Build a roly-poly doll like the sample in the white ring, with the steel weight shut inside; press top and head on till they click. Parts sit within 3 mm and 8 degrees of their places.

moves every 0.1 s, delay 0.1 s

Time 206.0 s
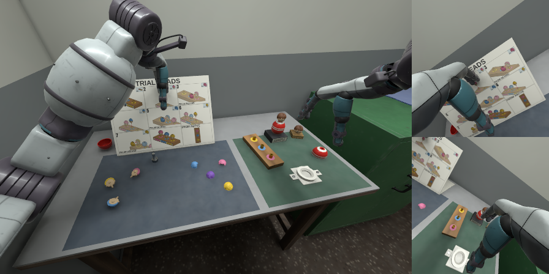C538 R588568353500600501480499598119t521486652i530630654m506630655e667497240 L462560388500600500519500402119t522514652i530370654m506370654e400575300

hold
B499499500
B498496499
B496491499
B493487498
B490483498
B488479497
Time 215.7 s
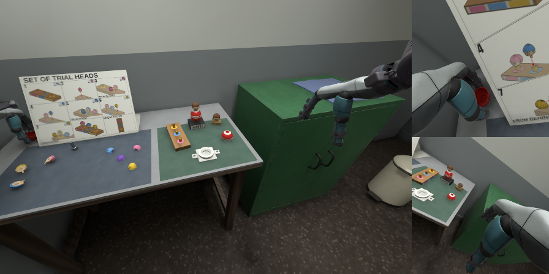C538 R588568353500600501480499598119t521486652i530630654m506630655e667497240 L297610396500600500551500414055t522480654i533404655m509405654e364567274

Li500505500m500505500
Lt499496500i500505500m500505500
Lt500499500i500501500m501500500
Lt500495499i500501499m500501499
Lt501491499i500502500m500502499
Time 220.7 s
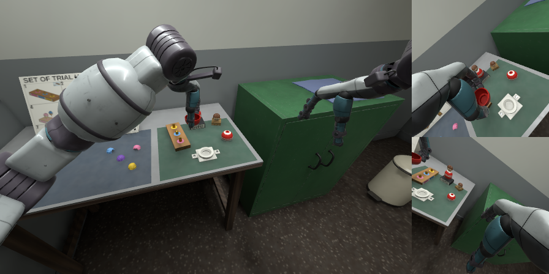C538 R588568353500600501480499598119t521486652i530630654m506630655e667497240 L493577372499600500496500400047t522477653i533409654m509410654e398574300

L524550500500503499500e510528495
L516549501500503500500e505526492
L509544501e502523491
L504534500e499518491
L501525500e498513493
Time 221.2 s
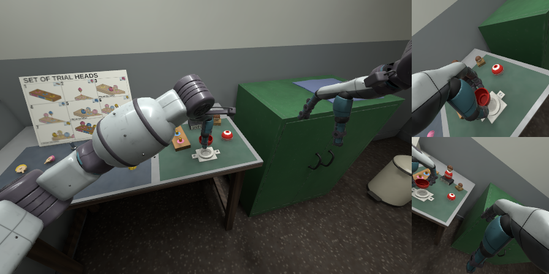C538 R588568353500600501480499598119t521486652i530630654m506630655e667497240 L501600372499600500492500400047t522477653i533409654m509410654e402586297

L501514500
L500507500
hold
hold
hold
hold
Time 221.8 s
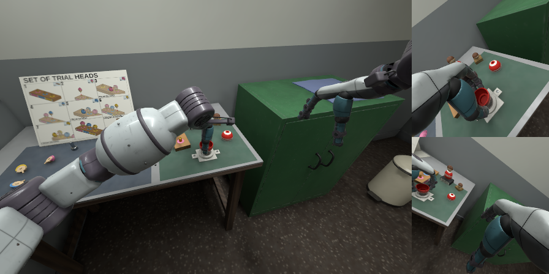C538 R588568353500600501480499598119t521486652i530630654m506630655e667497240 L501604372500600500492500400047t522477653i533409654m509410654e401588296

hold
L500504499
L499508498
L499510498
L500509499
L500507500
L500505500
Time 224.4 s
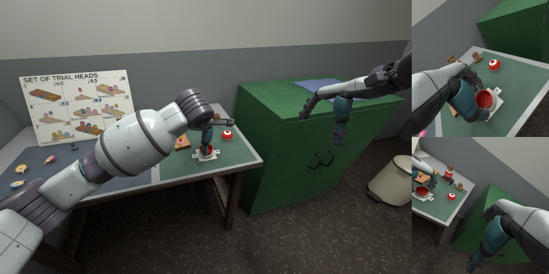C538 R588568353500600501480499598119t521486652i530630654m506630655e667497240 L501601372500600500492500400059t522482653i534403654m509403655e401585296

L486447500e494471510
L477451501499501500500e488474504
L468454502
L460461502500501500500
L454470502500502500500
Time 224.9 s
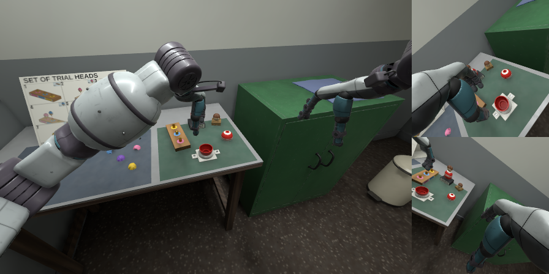C538 R588568353500600501480499598119t521486652i530630654m506630655e667497240 L491577372500600500491500400059t522482653i534403654m509403655e396574299

L450476503
L447482503500501500500e466490480
L446486502500502500500e466491478
L445488502e467493476
L444490503500502500500
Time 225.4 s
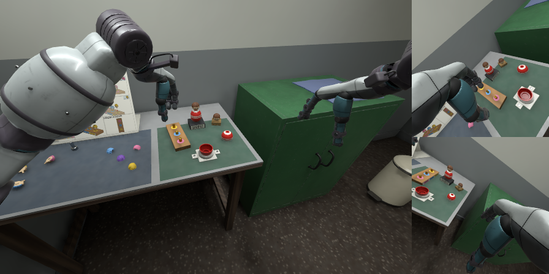C538 R588568353500600501480499598119t521486652i530630654m506630655e667497240 L463564373500600500487500401059t522482653i534403654m509403655e377568287

L444492503
L444495503499502500500
L444496503
L444498503500502500500
L444499502e477496474
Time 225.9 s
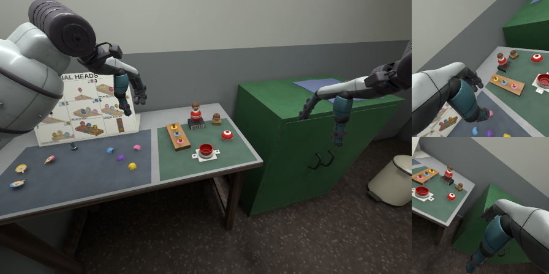C538 R588568353500600501480499598119t521486652i530630654m506630655e667497240 L433561375500600500485500401059t522482653i534403654m509403655e363567274

L444502502500502501500e478496474
L444504503500502501500e481497475
L444507503500502500500
L444507503
L445510502500502500500
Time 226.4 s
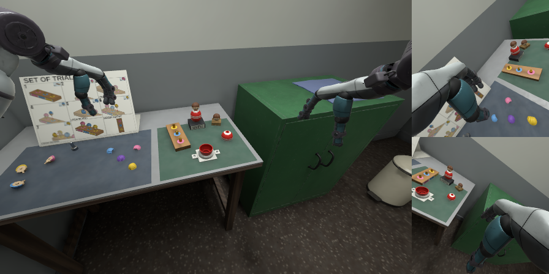C538 R588568353500600501480499598119t521486652i530630654m506630655e667497240 L404563376500600500481500402059t522482653i534403654m509403655e354566261

L445511503
L445513503500502500500
L446514503
L448518502500501501500e492501485
L451524502501501501500e492501486
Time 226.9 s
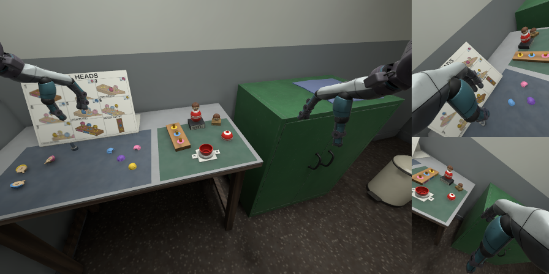C538 R588568353500600501480499598119t521486652i530630654m506630655e667497240 L375570378501600500478500403059t522482653i534403654m509403655e349567253

L457533502501501501500
L466541502500501500500
L477543501500501500500
L486539501500501501500
L493531500
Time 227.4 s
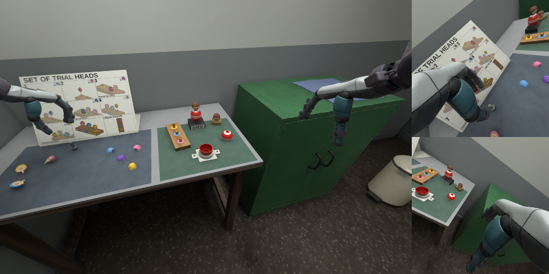C538 R588568353500600501480499598119t521486652i530630654m506630655e667497240 L357588379501600500476500403059t522482653i534403654m509403655e348572247

L498523500
L499514500
hold
L500501500
hold
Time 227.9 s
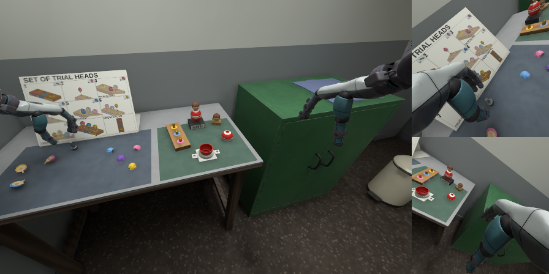C538 R588568353500600501480499598119t521486652i530630654m506630655e667497240 L356597379500600500475500403059t522482653i534403654m509403655e348574246

hold
hold
L501507502t500495500i500503500m500504500
L502515503t500492500i500507500m500507500
L501521503t500489500i500510500m500510500
L500520502t500489500i500511500m500511500
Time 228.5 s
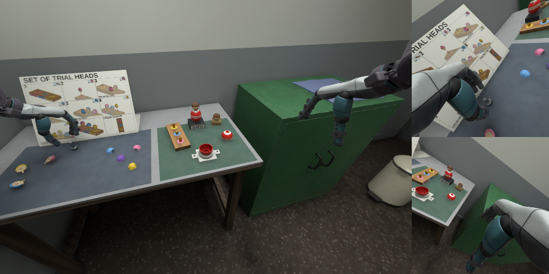C538 R588568353500600501480499598119t521486652i530630654m506630655e667497240 L356602380500600500475500403046t522475653i534409655m509409655e349576246

L500516501t500490500i500511500m500511500
L501512500t500496500i500505500m500505500
L500506500t500497500i500504500m500504500
Lt500500499i500501500e499498499
Lt500495499i500503500m500503499
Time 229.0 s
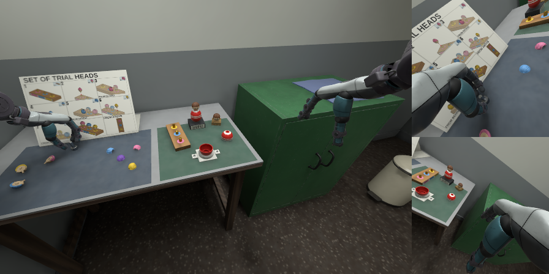C538 R588568353500600501480499598119t521486652i530630654m506630655e667497240 L356607380500600500475500403028t522467653i534419655m509419655e350579245

Lt499498500i500501500m500501500
Lt500498500i500501500m500501500
Lt500501500i500501500
Lt500498500i500505500m500504500
Lt500496500m500505500
Li500505500m500505500
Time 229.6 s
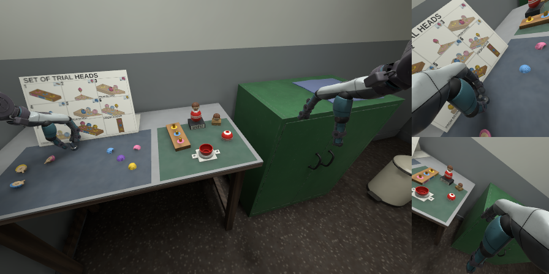C538 R588568353500600501480499598119t521486652i530630654m506630655e667497240 L356607380500600500475500403019t522463653i534424655m509424655e349578245

Lt500496500i500505500m500505500
Lt500497500i500505500m500505500
Lt500497500i500505500m500505500
Lt500497500i500506500m500505500
Lt499496501i500506500m500505500
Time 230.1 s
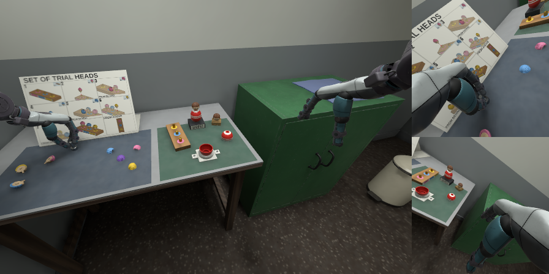C538 R588568353500600501480499598119t521486652i530630654m506630655e667497240 L356607380500600500475500403007t522458653i534430655m509430655e349578245

Lm500505500
Lt499500500m500501500
Lt501496498i499502499m500501499
Lt501494497i499503498m500502498
L500498500
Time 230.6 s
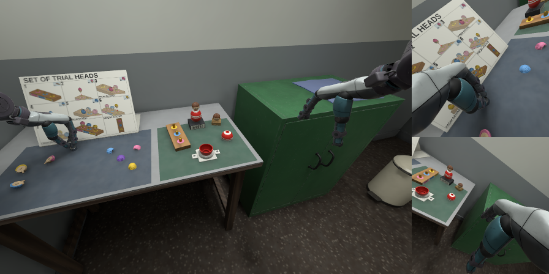C538 R588568353500600501480499598119t521486652i530630654m506630655e667497240 L356607380500600500475500403002t521456653i534434655m509434655e349578245

L500489500t501493499i499504499m500504499
L502478500
L509465501500501500500t500494499i499505499
L520459501
L536467503500502500500
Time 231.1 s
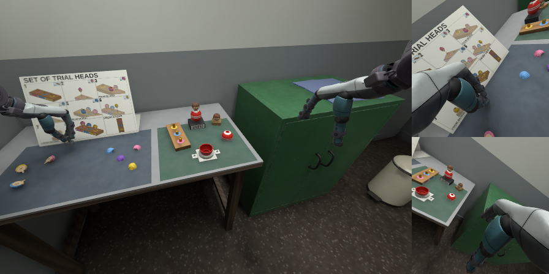C538 R588568353500600501480499598119t521486652i530630654m506630655e667497240 L359597380500600500475500403000t521456653i534435655m509435655e349576247

L550482504500503500500e505497512
L557492505500504500500
L557495505500504499500
L557496505500505499500
L558497504500505500500
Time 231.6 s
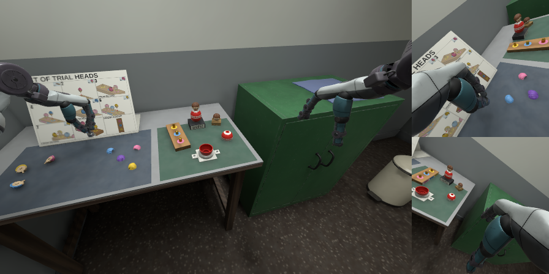C538 R588568353500600500480500598119t521486652i530630654m506630655e667497240 L388589382500600500468500405000t521456653i534435655m509435655e354575255

L558496503500505500500e513503519
L558497502500506499500e514503520
L558498502500506499500e515504520
L558499500500506499500
L557498499500506500500
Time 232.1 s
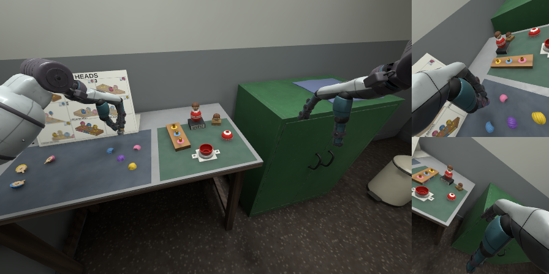C538 R588568353500600500480500598119t521486652i530630654m506630655e667497240 L418588383500600500459500409000t521456653i534435655m509435655e361578266

L558499497500506500500
L558500496500506499500
L557501495500506499500
L557502493500506500500
L557502492500506500500e521503520
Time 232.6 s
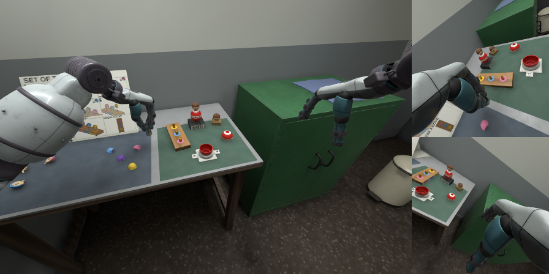C538 R588568353500600500480500598119t521486652i530630654m506630655e667497240 L445588382500600500450500413000t521456653i534435655m509435655e370581274

L558502491500506499500e521503519
L557502490500505499500
L557503489500505500500
L556503489500505500500
L556503488500505499500
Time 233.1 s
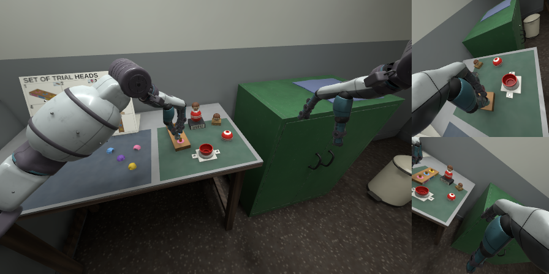C538 R588568353500600501480499598119t521486652i530630654m506630655e667496240 L478589376500600500441500419000t521456653i534435655m509435655e385583287

L553503489500504499500
L546505491500504500500
L537508493500503500500
L523511495
L511513497e504504500
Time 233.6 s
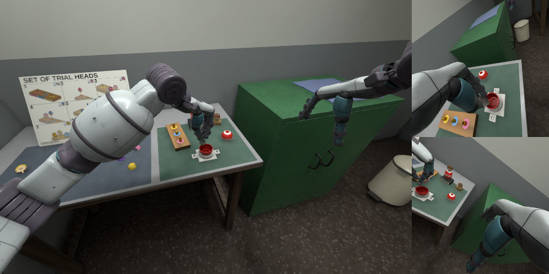C538 R588568353500600501480499598119t521486652i530630654m506630655e667497240 L500593371500600500436500423000t521456653i534435655m509435655e397587293

L502509499
hold
hold
hold
hold
L500506501501500500500
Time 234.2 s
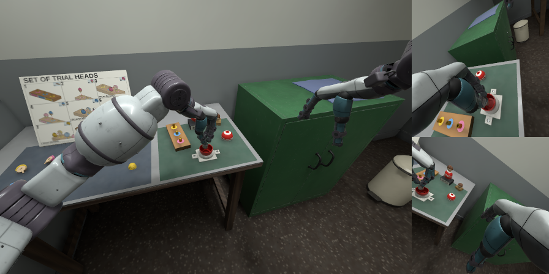C538 R588568353500600501480499598119t521486652i530630654m506630655e667497240 L501595371501600500437501423000t521456653i534435655m509435655e396587293

L501512502502500499500
L501515501502500499500
L501512500502500499500
L501511500
L501512500
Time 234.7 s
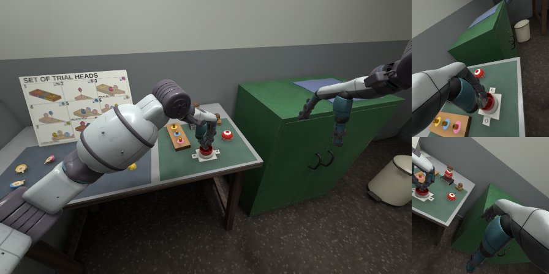C538 R588568353500600501480499598119t521486652i530630654m506630655e667497240 L501601372502600503437504423000t521456653i534435655m509435655e396591291

L500511500
L499508500
hold
L500501500
hold
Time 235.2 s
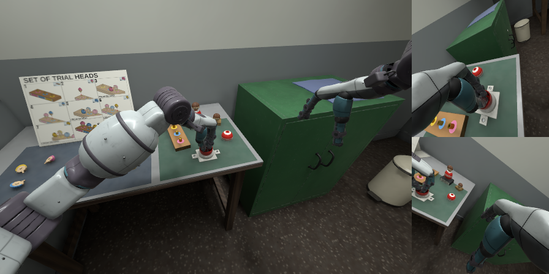C538 R588568353500600501480499598119t521486652i530630654m506630655e667497240 L501605372502600503437504423000t521456653i534435655m509435655e396594289

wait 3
Lt501496499i499500499m499500499
Lt500500499i500495499m500494499
Lt500503500i500490500m500491500
Lt500504500m500491500
Li500494500
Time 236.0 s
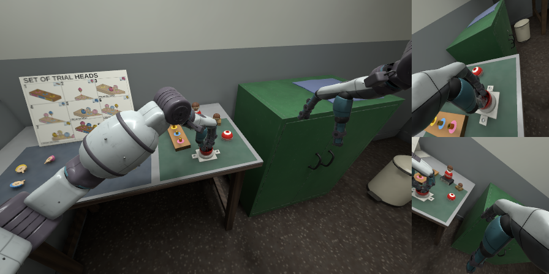C538 R588568353500600501480499598119t521486652i530630654m506630655e667497240 L501605372502600503437504423005t521456653i534430654m509430654e396594289

Li500498500
hold
hold
hold
L500492500t500506500i500496500m500495500
L501482501t500511500i500491500m500490500
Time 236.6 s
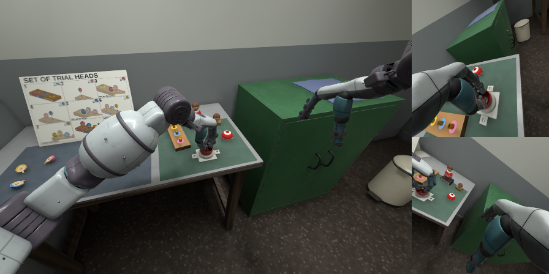C538 R588568353500600501480499598119t521486652i530630654m506630655e667497240 L501604372502600503437504423015t521459653i534424655m509424654e396593289

L505471505t500512500i500489500m500489500
L511467512t500511500i500489500m500490500
L520475523499500501500t500510500i500490500m500491500
L528487533t500510500i500490500m500490500
L533497538499500501500t500511500i500489500m500489500
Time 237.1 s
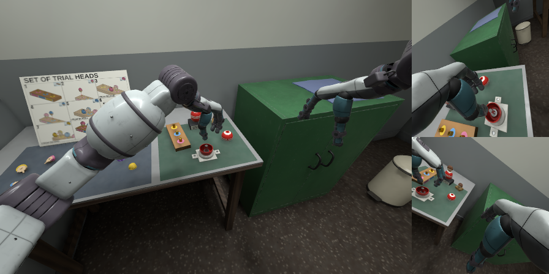C538 R588568353500600501480499598119t521486652i530630654m506630655e667497240 L507592379501600502437503423045t521475653i534410654m509409654e402586297

L534500539t500509500i500491500m500491500e539484523
L532504537500500500500
L528507533500500500500
L521515525
L514521517500500500500
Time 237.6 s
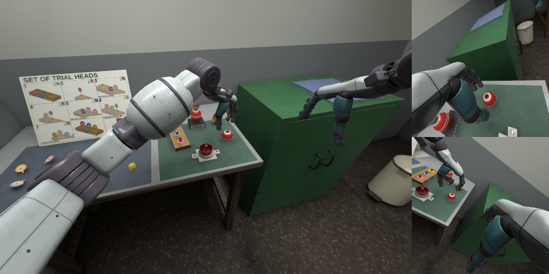C538 R588567353500600500480500598119t521486652i530630654m506630655e667496240 L523593397500600500436500423065t521485653i534399654m509399654e422579308

L506521508
L502516503
L500508501
hold
hold
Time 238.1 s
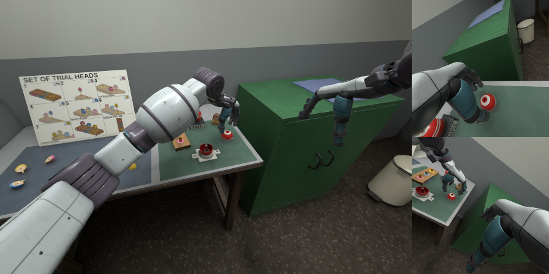C538 R588567353500600501480499598119t521486652i530630654m506630655e667496240 L526600400500600500436500423065t521485653i534399654m509399654e427581308

L500501500
hold
hold
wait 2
L500508500500500501500
L499517500
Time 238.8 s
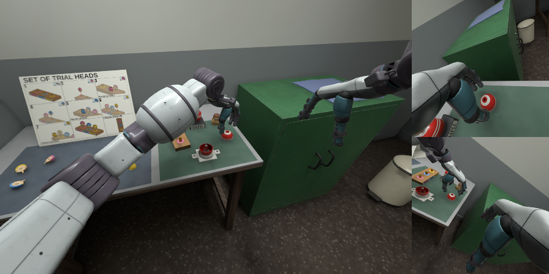C538 R588567353500600501480499598119t521486652i530630654m506630655e667497240 L526601400500600500436500423065t521485653i534399654m509399654e427581308

L499523500
L500522501
L501518500
L500513500e498504497
L500506500
